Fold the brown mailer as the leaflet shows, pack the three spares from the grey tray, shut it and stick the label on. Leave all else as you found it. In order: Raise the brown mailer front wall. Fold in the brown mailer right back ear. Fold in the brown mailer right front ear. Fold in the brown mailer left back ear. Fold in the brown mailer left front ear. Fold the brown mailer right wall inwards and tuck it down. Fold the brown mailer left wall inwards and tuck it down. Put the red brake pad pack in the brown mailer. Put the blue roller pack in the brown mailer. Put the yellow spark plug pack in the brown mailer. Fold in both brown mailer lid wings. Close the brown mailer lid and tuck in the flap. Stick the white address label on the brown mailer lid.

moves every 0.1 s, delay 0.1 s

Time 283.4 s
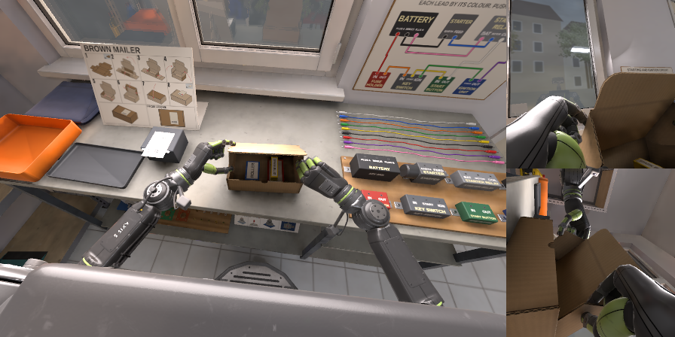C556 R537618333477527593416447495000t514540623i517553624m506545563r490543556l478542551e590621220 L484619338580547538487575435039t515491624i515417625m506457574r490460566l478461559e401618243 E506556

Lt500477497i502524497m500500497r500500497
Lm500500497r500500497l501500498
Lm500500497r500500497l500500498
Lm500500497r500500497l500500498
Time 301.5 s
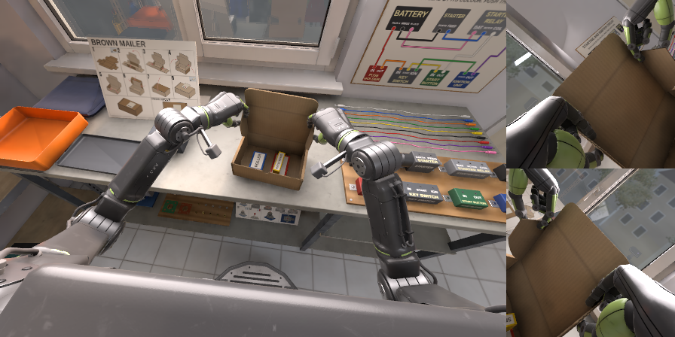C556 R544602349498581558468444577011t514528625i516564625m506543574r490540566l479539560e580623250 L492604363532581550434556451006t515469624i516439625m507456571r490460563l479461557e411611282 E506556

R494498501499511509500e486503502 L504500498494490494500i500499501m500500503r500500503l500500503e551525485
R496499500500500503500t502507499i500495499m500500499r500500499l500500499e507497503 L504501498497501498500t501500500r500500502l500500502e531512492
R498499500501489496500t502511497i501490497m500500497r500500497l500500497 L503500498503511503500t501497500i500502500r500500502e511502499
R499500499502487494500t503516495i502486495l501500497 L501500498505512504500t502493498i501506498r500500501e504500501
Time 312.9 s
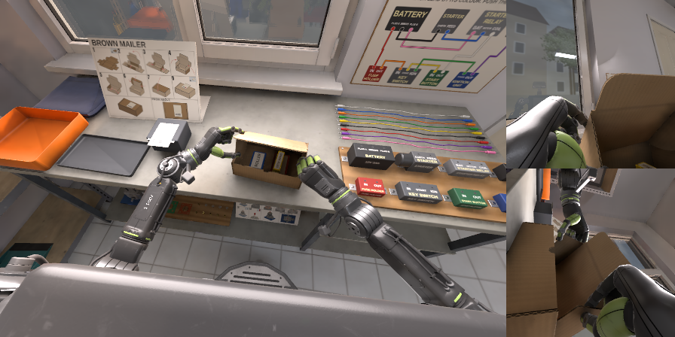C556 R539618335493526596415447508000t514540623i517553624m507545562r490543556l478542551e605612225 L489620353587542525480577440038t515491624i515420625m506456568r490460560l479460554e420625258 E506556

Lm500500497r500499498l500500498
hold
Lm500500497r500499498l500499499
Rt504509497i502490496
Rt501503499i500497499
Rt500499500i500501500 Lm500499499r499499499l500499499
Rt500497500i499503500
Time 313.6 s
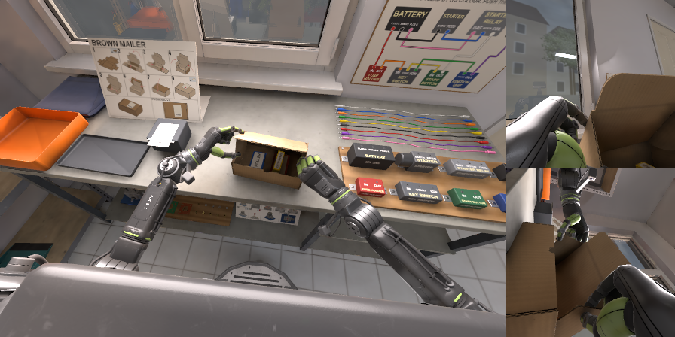C556 R539618335493526596415447508000t514539623i517553624m507545562r490543556l478542551e605612225 L489620353587542525480577440038t515491624i515420625m506456563r490458557l478459552e420625258 E506556

Rt501495500i500505500
Rt502487500i499514500m500499505r500498504l501498502
Rt502486501i499512501m500498507r500499503l500499503
Rm500497506r500498507l501498506
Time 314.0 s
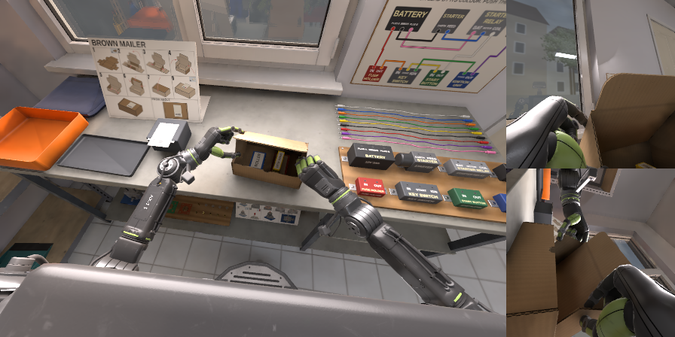C556 R539618335493526596415447508004t514533623i516560624m507545563r490542557l478541552e605612225 L489620353587542525480577440039t516491624i515420625m506455563r490458556l478458551e420625258 E506556

Rt500497501m500499505
Rm499501504r500500504l500500503
Rt500502500m499501504r500500502l500500502
Rm500500502r500500502l500500502
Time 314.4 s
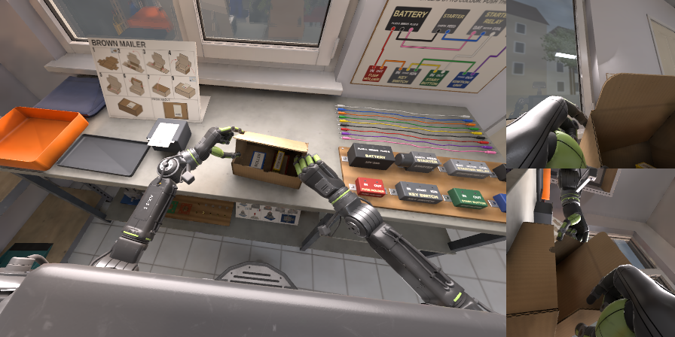C556 R539618335493526596415447508017t515524625i515568625m507543571r490541563l479540557e605612225 L489620353587542525480577440039t516491624i515420625m506455563r490458556l478458551e420625258 E506556

Rm500500502 Lt499488500i502514499r500499500
Rr500500502
hold
R500499499
R500499496
R500498493
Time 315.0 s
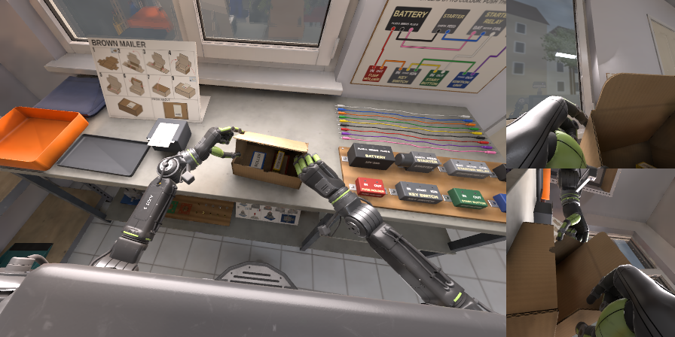C556 R539618335493526596415447508016t515525624i515568625m506543574r490541566l478539559e605611225 L489620353587542525480577439039t516491625i515419625m506455563r490457556l478458551e420625258 E506556

R499497490
R498497486
R499496483
R502495482
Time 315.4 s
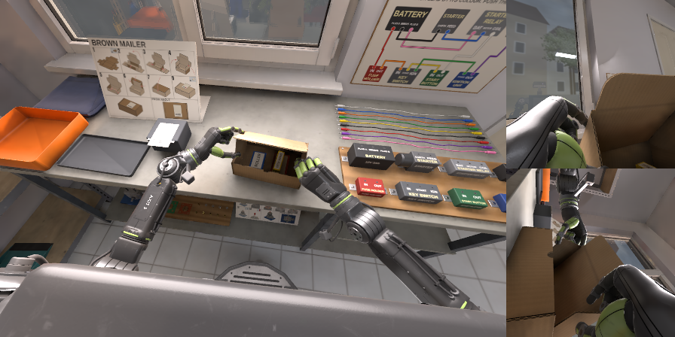C556 R538617331493526596415447508016t515525624i515568625m506543574r490541566l478540559e605611221 L489620353587542525480577439039t515491625i515419625m506455563r490457556l478458551e420625258 E506556

R507494483
R513492486499501501500t500496500i500504500
R517485499495504503500
R519477512490508505500
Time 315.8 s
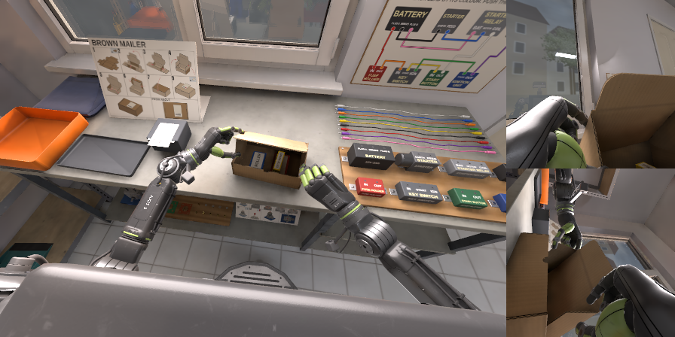C556 R541615324493527596416447509017t515524624i515569625m506543574r490541566l478540559e607607214 L489620353587542525480577439039t515491625i515419625m506455563r490457556l478458551e420625258 E506556

R517474517487510507500
R514474517486510507500t500495500i500506500
R509475517486509506500t500490500i500511500e465529519
R503478515487509506500e462529529
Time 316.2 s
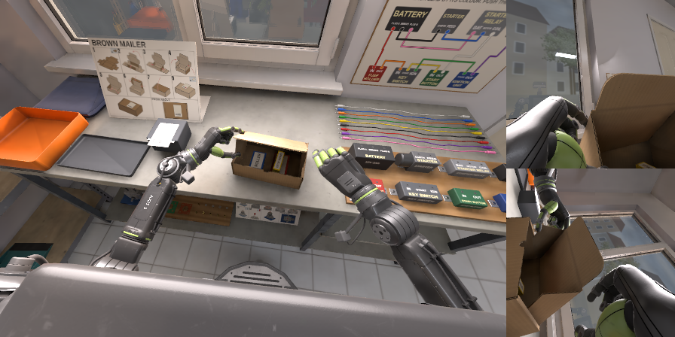C556 R550605330502544590423443530023t515520624i515573625m506544574r490541566l478540559e599614215 L489620353587542525480577439039t515491625i515419625m506455563r490457556l478458551e420625258 E506556

R497478515487510506500e460526539
R492479514487510506500e461520548
R487481513486509506500e463512553
R484481513486509506500
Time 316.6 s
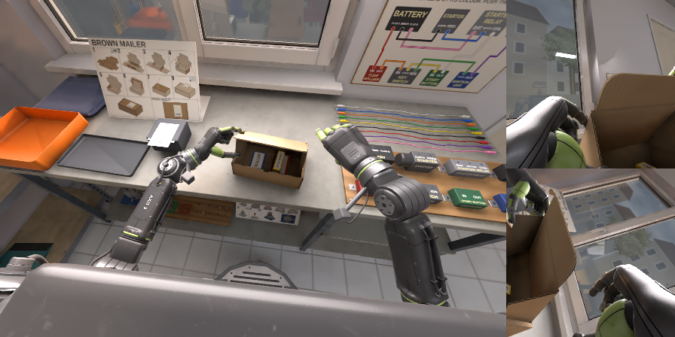C556 R550597336509561579435444551037t515511624i515583625m506544574r490541566l478540559e583625231 L489620353587542525480577439039t515491625i515419625m506455563r490457556l478458551e420625258 E506556

R483482512486509505500e474495557
R482483512486510505500e483488557
R480484511487510506500e485483554
R477486511487510506500e485479550
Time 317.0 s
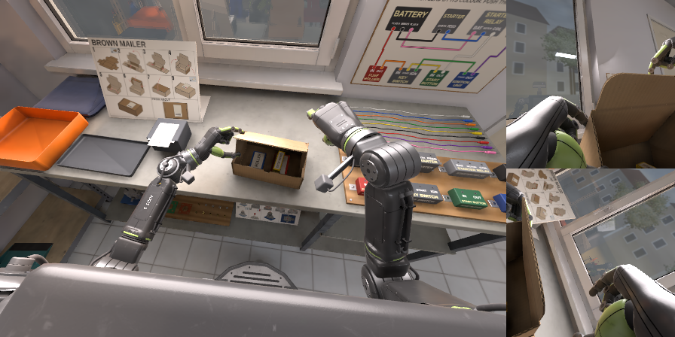C556 R543590341513577563450451571037t515511624i515583625m506544574r490541566l478540559e572624257 L489620353587542525480577439039t516491625i515419625m506455563r490457556l478458551e420625258 E506556

R473490510486509505500e487476546
R469493509486509506500e488474542
R464499507487510506500e489474537
R459503506487510506500e488473533
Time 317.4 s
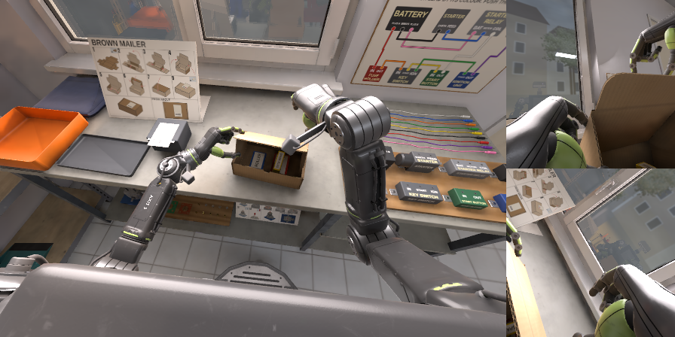C556 R531586346512589543465463586037t515511624i515583625m506544574r490541566l478540559e566613277 L489620353587542525480577439039t516491625i516419625m506455563r490457556l478458551e420625258 E506556

R457506506487510506500e485472530
R457506506488510506500e482472526
R460506506489509506500e482474522
R466505505490507505500e483478517
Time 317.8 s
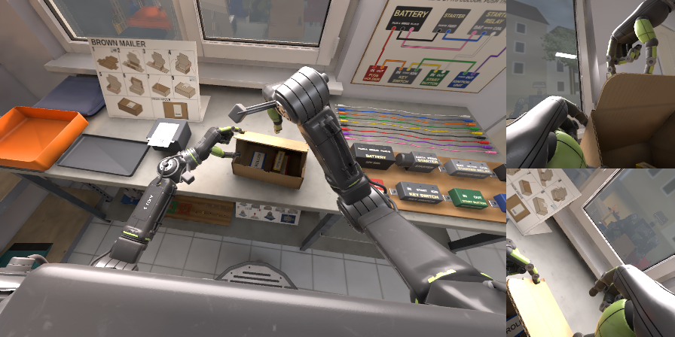C556 R512589349508597523482479596037t515511624i515583625m506544574r490541566l478540559e559601291 L490620353587542525480577439039t516491625i516419625m506455563r490457556l478458551e420625258 E506556

R481503502494504503500e490487509
hold
hold
hold
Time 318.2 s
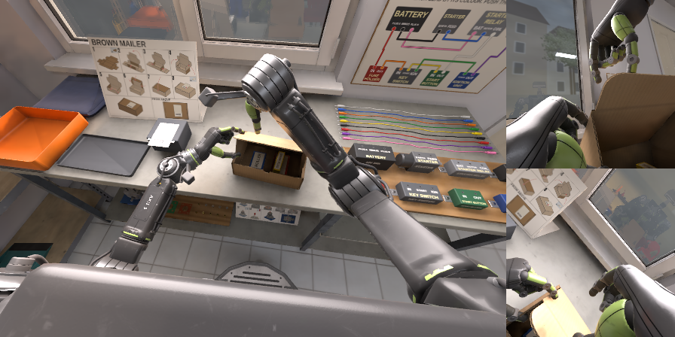C556 R502591350505599513490487599037t515511624i515583625m506544574r490541566l478540559e555595295 L490620353587542525480577439039t516491625i516419625m506455563r490457556l478458551e420625257 E506556

hold
hold
R501498499
R502498499
hold
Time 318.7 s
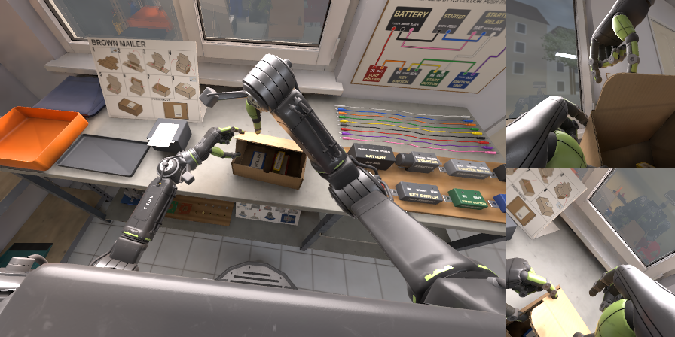C556 R502591350505599513490487599037t515511624i515583625m506544574r490541566l478540559e555595295 L489620353587542525480577439039t516491625i516419625m506455563r490457556l478458551e420625257 E506556

hold
hold
R498508495e505502499
R495518492e511503498
R496521489e513504497
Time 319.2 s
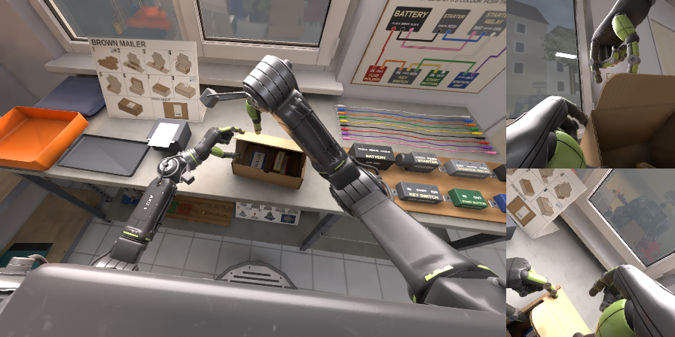C556 R502592350505599513489487599037t515511624i515583625m506544574r490541566l478540559e556595295 L489620353587542525480577439039t516491625i516419625m506455563r490457556l478458551e420625257 E506556

R497520487e513503497
R498521489e514502497
R500523493501500500500e515502496
R502522497506501499500t501497500e514506494 Lt502485499i500510499
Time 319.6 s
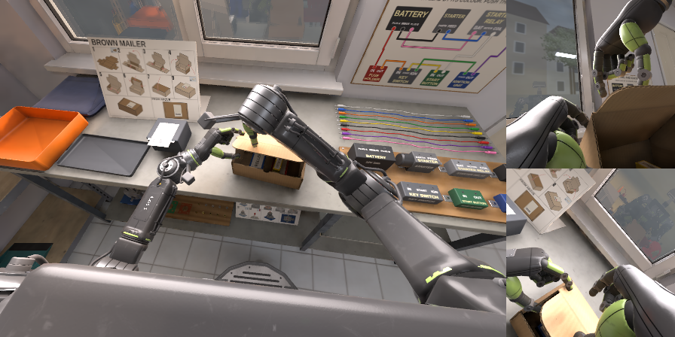C556 R500601345504599513489487599035t514513624i515583625m506544574r490541566l478540559e562596294 L490621353587543525480577439041t513495625i516422625m506455563r490457556l478458551e420625257 E506556

R502519500511501497500t501497500
R503517503514500496500
R504517507513500496500 Lt504484500i501509499
R506517513504500499500t501498501
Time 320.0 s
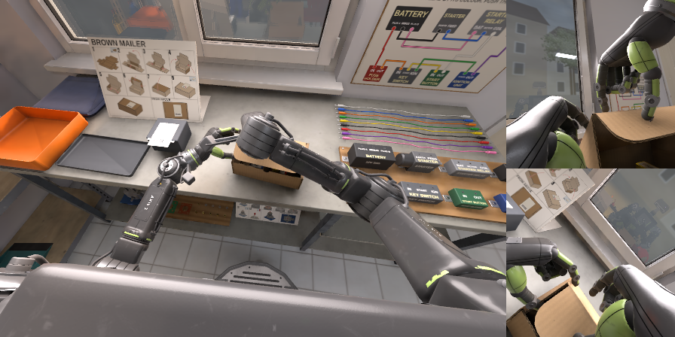C556 R500608346508596526489475596037t515511624i515583625m506544574r490541566l478540559e566599292 L490621353587542525480577440041t513495624i515422625m506455563r490457556l478458551e420625257 E506556

R507515518494500502500
R506512515491500503500
R504507508492500502500t499504500
R503504504494500502500t499506500
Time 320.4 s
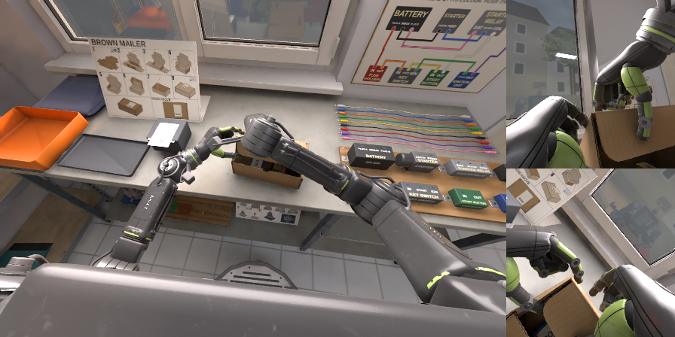C556 R502614352507597522489478597043t516505625i515583625m506544574r490541566l478540559e568599291 L490620353587542525480577440040t514493625i515421626m506455563r490457556l478458551e420625258 E506556

R503503503496500502500t499507500 Lt502486499i501512498
R503502502498500501500t499507500
Rt499508500
Rt499506500i500494500r500500499
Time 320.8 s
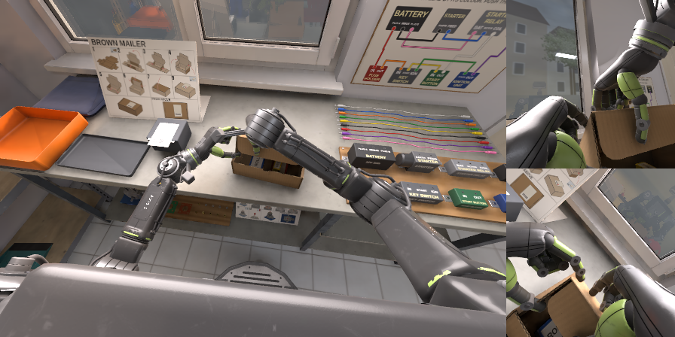C556 R502616352505599515490486598041t516507624i515583625m506544574r490541566l478540559e567599291 L490620353587542525480577440039t515492624i514420625m506455563r490457556l478458551e420625258 E506556

Rt500511500i501487499m500500497r500500497l501500498
Rt500517499i501482498
Rt500515499i501486498m500500497r500500497l501500497
Rt500510499i500490499m500500497r500500497
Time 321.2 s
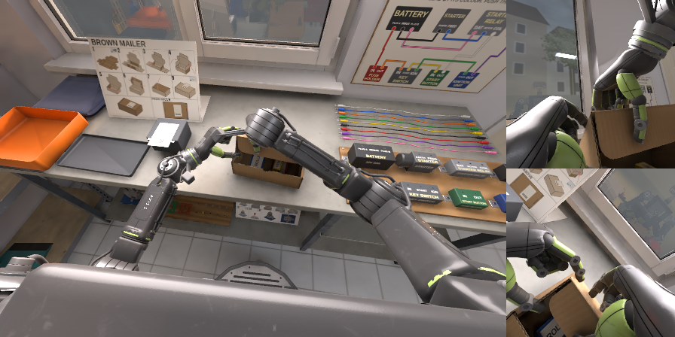C556 R502616353505599515490485598036t515511624i516579625m506544572r490541564l479540558e567599291 L490620353587542525480577440039t515492624i514420625m506455563r490457556l478458551e420625257 E506556

Rt502504500i500494500m500500497l500500498
Rt502502500i500495500m500500497r500500497l500500498 Lt500488500
Rt502500500i500497500m500500497 Lt500494500i501506500
Ri500497500m500500499r500501499l500501499 Lt500501500i500499500
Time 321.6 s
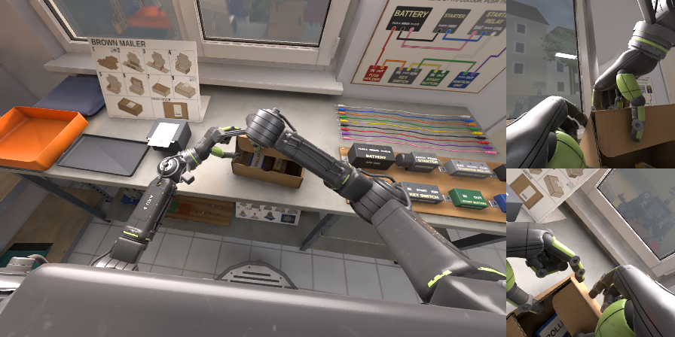C556 R502616353504599516490485598034t515512624i515579625m506544568r490540561l479540555e567599291 L490620353587542525480577440039t516492624i514420625m506455563r490457556l478458551e420625257 E506556

Rt501501500i500498500m500500501 Lt500502500i500498500
Ri500498500m500500502r500501502l500500501 Lt500504500i500496500
Rt500502500i500499500m500500503r500500502l500499502 Lt500511500i500487500m500501503r500501502l500501502
Rr500500503l501499503 Lm500501507r500503504l500501503
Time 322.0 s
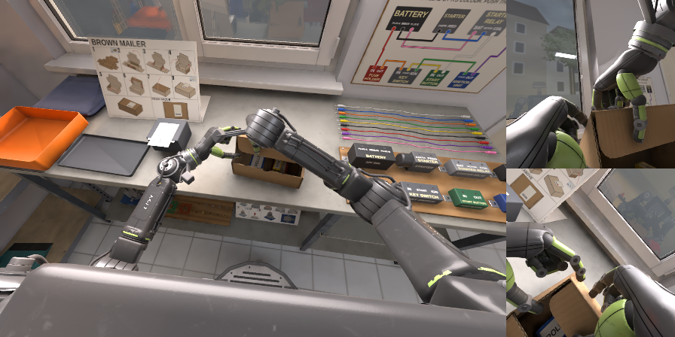C556 R502616353505599516490485598038t516509624i515580625m506544568r490541560l478540554e567599291 L489620353587542525480577440043t515494624i514417625m506455563r490457556l478458551e420625258 E506556

Rm500500502 Lt500504500i501492500m500502507r500502506l501502506
Rt500502500m500500502 Lm500500506r500501504l500501504
Rr500499501l500500501 Lt500497500m500500505l500500503
Ri500499500 Lm500499504r500500502l500500502
